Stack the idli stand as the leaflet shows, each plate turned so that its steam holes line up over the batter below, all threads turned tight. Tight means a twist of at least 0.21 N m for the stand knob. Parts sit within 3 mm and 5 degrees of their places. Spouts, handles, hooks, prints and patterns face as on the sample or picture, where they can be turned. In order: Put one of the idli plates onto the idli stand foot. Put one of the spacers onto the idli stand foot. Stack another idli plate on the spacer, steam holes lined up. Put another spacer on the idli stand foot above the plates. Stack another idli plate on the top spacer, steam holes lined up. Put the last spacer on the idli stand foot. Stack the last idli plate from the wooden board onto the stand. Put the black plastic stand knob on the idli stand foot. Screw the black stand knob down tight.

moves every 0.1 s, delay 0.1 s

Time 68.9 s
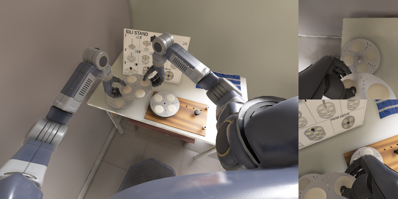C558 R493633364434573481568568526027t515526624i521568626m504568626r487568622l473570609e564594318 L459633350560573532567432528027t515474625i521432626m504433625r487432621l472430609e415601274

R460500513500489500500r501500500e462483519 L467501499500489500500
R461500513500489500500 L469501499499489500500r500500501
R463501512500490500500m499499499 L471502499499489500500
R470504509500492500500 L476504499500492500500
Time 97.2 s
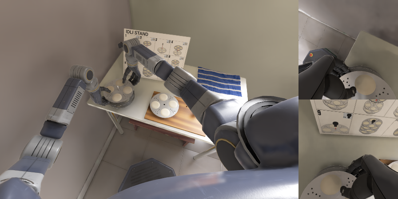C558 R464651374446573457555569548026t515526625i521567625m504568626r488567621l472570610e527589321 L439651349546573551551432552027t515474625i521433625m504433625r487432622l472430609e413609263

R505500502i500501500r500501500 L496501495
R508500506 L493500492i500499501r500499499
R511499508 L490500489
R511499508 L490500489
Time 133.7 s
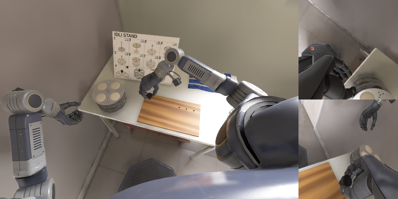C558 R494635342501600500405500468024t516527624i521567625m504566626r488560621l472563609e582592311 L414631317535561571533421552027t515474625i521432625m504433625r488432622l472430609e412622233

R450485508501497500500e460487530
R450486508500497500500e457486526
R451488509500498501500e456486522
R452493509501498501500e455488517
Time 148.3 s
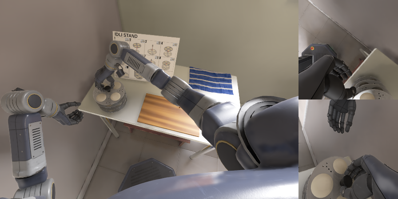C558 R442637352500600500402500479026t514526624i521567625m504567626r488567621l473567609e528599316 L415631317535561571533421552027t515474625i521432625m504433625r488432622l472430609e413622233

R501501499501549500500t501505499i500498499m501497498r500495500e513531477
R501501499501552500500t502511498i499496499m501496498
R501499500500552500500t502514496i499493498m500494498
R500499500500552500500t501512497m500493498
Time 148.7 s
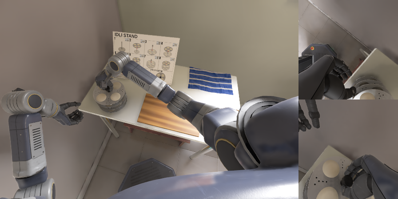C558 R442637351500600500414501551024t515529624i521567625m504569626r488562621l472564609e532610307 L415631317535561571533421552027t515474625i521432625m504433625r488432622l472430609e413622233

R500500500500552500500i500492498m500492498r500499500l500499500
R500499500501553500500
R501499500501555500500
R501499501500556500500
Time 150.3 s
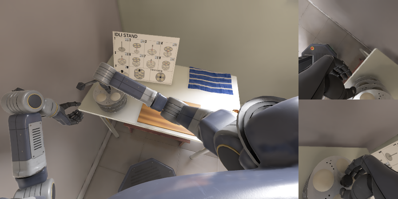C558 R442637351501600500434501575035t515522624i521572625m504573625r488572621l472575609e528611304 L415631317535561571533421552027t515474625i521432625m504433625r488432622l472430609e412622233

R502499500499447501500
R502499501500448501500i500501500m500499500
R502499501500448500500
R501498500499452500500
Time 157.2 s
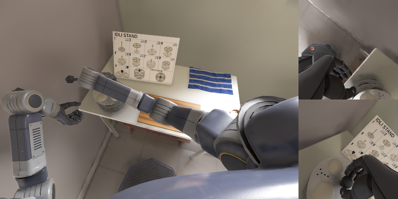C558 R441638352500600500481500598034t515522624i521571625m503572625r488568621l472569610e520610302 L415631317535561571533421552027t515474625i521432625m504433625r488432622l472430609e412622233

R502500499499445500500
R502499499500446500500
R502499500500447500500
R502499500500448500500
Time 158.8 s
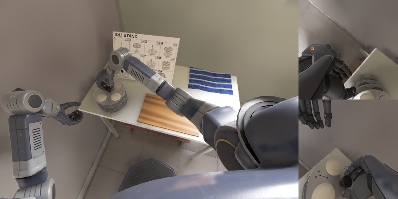C558 R442638352501600500405501530026t515526624i521567626m504567626r488561621l472563610e531609307 L415631317535561571533421552027t515474625i521432625m504433625r488432622l472430609e413622233

R500500500500553501500t501512497i500491498m500494498
R500500500500553500500t502513497i499490498m500493498r500499500l500499500
R500500500500554500500
R500500500500556500500e462485498
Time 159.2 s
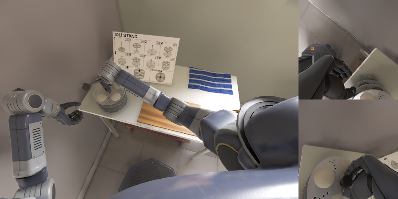C558 R442638352500600500454500589024t514527624i521566626m504567626r488560621l472562610e522611302 L415631317535561571533421552027t515474625i521432625m504433625r488432622l472430609e413622233

R500500500500556499500
R500500500500554499500t501510497i500493498m500495498
R500500500500547499500t501504499i500498499m500498499
R500500500500537500500t501500500i500501500m500501500r500501500l500501500
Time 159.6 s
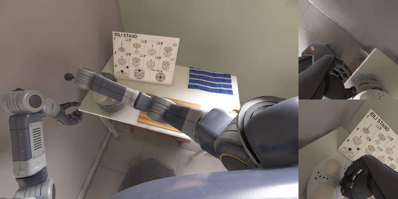C558 R441638353500600500533500594025t514526624i521565626m504566626r488559621l472561610e504600301 L415631317535561571533421552027t515474625i521432625m504433625r488432622l472430609e413622233

R501499499500521500500t501498500i500503500m500502500r500503500l500503500
Rt501497500i500504500m500503500r500504500l500504500
Rt500496500i500505500m500504500r500505500l500505500
R502499498500501500500t500496500i500505500m500504499r500510500l501510500
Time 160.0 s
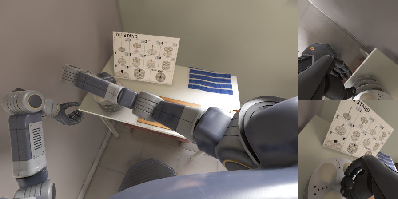C558 R441638353500600500556500583031t514524624i521569626m504570626r488563621l472565610e499596300 L415631317535561571533421552027t515474625i521432625m504433625r488432622l472430609e413622233

Rt501498500r500509500l500510500
Rm500501499
R501500500i500500499m500499500
hold
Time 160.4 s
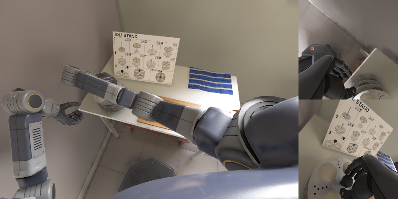C558 R441638352500600500557500582037t515521624i521573626m504573625r488572621l472575610e498595300 L415631317535561571533421552027t515474625i521432625m504433625r488432622l472430609e413622233

R502499499500492500500i500499500
R502499499500478500500
R502500499500465500500
R502500498500454500500e542528507
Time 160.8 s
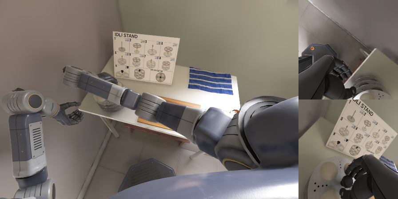C558 R441638353500600500537500593036t515521624i521572625m504572625r488572621l472575610e507603301 L415631317535561571533421552027t515474625i521432625m504433625r488432622l472430609e413622233

R502499498499448500500
R502499498499446500500
R502499498500445500500
R502500498500445500500
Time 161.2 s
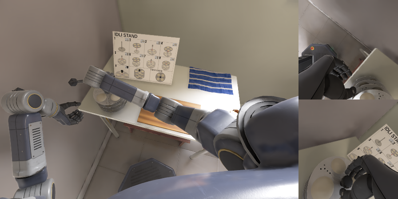C558 R441638352501600500462501592036t515521624i521572625m504572625r488572621l472575610e524611302 L415631317535561571533421552027t515474625i521432625m504433625r488432622l472430609e412622233

R502499499500446500500e524497512
R502499500500448501500
R503499501499448501500
R502499501499448500500
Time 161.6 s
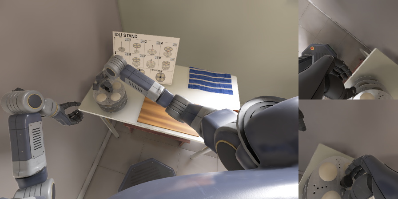C558 R442638351501600501407501537036t515521624i521572625m504572625r488572621l472575610e531608309 L415631317535561571533421552027t515474625i521432625m504433625r488432622l472430609e412622233

R502499501499451500500
R501499500499458501500
R501498499500468501500t500505500i500495500m500495500r500496500l500496500
R501498499500481501500
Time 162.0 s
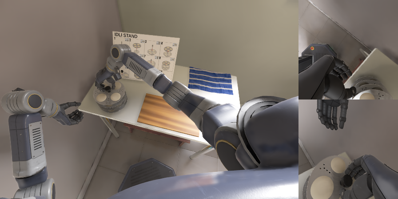C558 R442638352500600500404500470036t515521624i521572625m504572625r488572621l472575610e524597316 L415631317535561571533421552027t515474625i521432625m504433625r488432622l472430609e413622233

R501499499500496500500i500495500m500495500r500496500l500496500
R501499499500516500500t500499500i500494500m500495500r500496500l500495500
R501500499501532500500i500499500m500495500r500496500l500495500
R501500499501543500500m500497500r500496500l500495500
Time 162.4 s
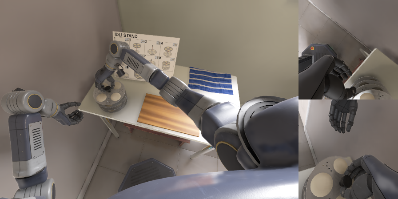C558 R442638352500600500403500476027t515524624i521566626m504566626r488567621l472569610e528601314 L415631317535561571533421552027t515474625i521432625m504433625r488432622l472430609e413622233

R502500499500548500500t501506499i500496499m501499499r500494500l500494500
R501500499500550500500t501511498i499493498m501497498
R500500500500551500500t501515497i499491498m500495498
R500499500500552500500t501513497
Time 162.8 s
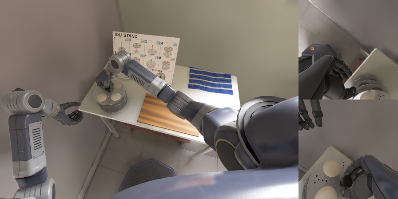C558 R442638352501600500411501546025t515526624i521566625m504567626r488561621l472562610e531610306 L415631317535561571533421552027t515474625i521432625m504433625r488432622l472430609e413622233

R500499500500553500500i500491498m500494498r500499500l500499500e481501492
R500500500501554500500
R500500500501555500500
R500499500500555500500
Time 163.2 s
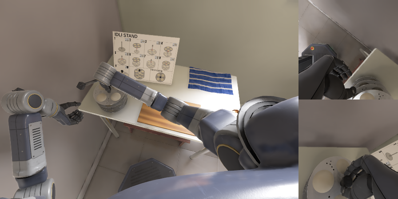C558 R442638352500600500470500595024t514527624i522565626m504567626r488559621l472561610e519609302 L415631317535561571533421552027t515474625i521432625m504433625r488432622l472430609e413622233

R500499500500555500500t502511497i499493498m500495498
R500499500500549500500t501505499i500497499m500498499
R501499499500539500500t501500500i500501500m500501500r500501500l500501500
R501499498500513499500t501498500i500502500m500502500r500502500l500502500
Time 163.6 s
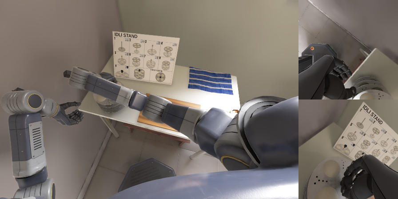C558 R441638353500600500544500590025t514526624i522566626m503567626r488559621l472561610e501598300 L415631317535561571533421552027t515474625i521432625m504433625r488432622l472430609e413622233

R501499498500484499500t501497500i500503500m500502500r500504500l500504500e514509505
R502500499500463500500t500495500i500503500m500503500r500505500l500505500
R503500498499451500500t500497500i500505499m500504499r500511500l501509500
R502499498499446500500l501510500
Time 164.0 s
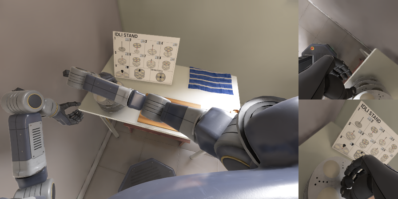C558 R441638352500600500516500599033t514523624i522570626m503571626r488564621l472566610e513606302 L415631317535561571533421552027t515474625i521432625m504433625r488432622l472430609e413622233

R502499498500446500500i499502500m501501500
R502500498500446500500e536509506
R502499499500446500500m500499500
R502499500500446500500
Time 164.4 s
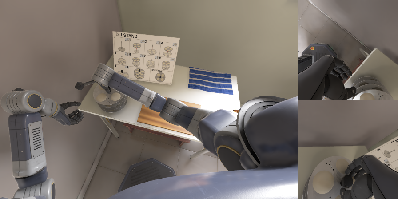C558 R442638352501600500439501579036t514522624i521573626m504573626r488572621l473575610e529611304 L415631317535561571533421552027t515474625i521432625m504433625r488432622l472430609e413622233

R502499500499447500500
R502499500499448500500
R502499501499449501500
R502499501499453501500
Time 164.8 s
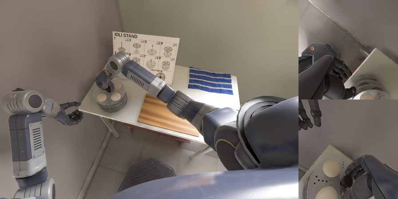C558 R442638352501600501401501512036t514522624i521572626m504572625r488572621l473575610e530604312 L415631317535561571533421552027t515474625i521432625m504433625r488432622l472430609e412622233

R501498500499460501500i500498500m500499500l500501500
R501498499500472501500t501504501i500494500m500495500r500496500l500497500
R501498499500485500500
R501499498500502500500t500504500i500494500m500495500r500496500
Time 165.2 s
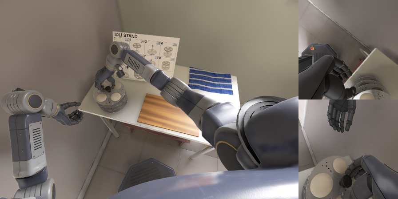C558 R442638352500600500408500462031t515523624i521569626m504570625r488570621l473574610e523595317 L415631317535561571533421552027t515474625i521432625m504433625r488432622l472430609e413622232

R501499499500521500500i500499500m500495500r500496500l500496500
R502500499500536500500t500501500m500495500r500496500
R501500498500546500500m500498500r500496500l500496500e517531479
R500500498501552500500t501506499i500494499r500494500l500492500
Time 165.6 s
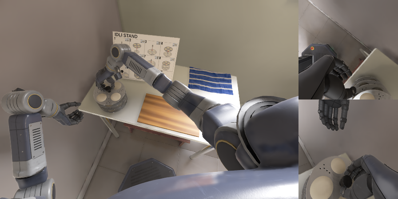C558 R442638352500600500400500497027t514524625i521567626m504566626r488565621l473569610e530605311 L415631317535561571533421552027t515474625i521432625m504433625r488432622l472430609e413622233

R500500500500553500500t502512497i500492498m501497498
R500500500500553500500t502515496i500490498m501495498
R500499500500553500500
R500499500501554500500m500494498r500499500l500499500
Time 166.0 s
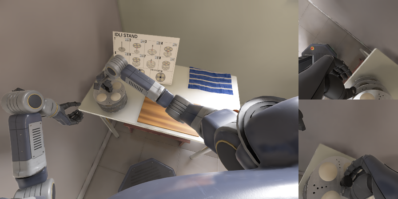C558 R442638352500600500427501569025t514527624i521566626m504567626r488560621l473562610e528612303 L415631317535561571533421552027t515474625i521432625m504433625r488432622l472430609e413622233

R500499500501555500500
R500499500500555500500
R500499500500556500500
R500499500500553499500t501508499i499495499m500496499
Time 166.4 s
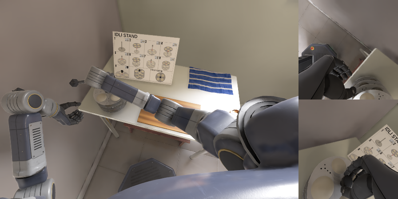C558 R442638352499600500500500600024t514527624i522565626m504567626r488559621l473561610e512606301 L415631317535561571533421552027t515474625i521432625m504433625r488432622l472430609e413622233

R500499500500544499500t500502500i500499500m500499500
R500499499500532500500t501499500i500502500m500501500r500501500l500501500
R501499498500517500500t501498500i500503500m500503500r500503500l500503500
Rt501496500i500504500m500503500r500505500l500505500
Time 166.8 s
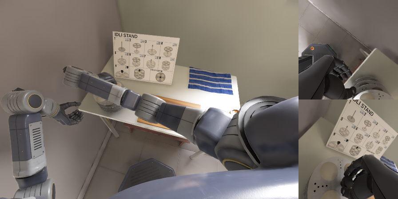C558 R441638353500600501555499583027t514525624i522567626m504569626r488560621l473562610e499596299 L415631317535561571533421552027t515474625i521432625m504433625r488432622l472430609e413622233

Rt500495500i500507500m500504500r500509500l500508500
Rt501497500i500505499m500503499r500510500l501510500
Ri500502499m500501499r500508500l500509500
hold
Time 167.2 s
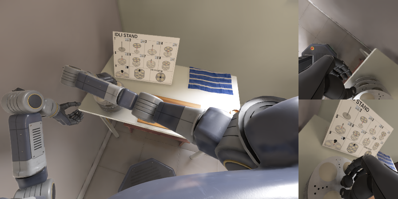C558 R441638352500600501557499582037t514521624i521573626m504573626r488570621l473572610e498596299 L415631317535561571533421552027t515474625i521432625m504433625r488432622l472430609e413622233

hold
R502499499
hold
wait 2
R502499499500486500500
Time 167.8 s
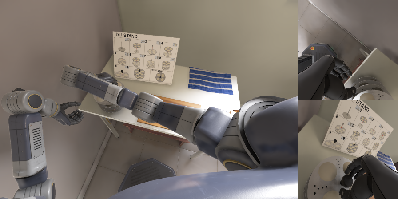C558 R442638352500600500556500583037t515521624i521573625m504573625r488573621l473575610e498596299 L415631317535561571533421552027t515474625i521432625m504433625r488432622l472430609e413622233

R502499499500470500500
R503500498500458500500e539528506
R502500498499450500500l500500499
R502500498499446500500
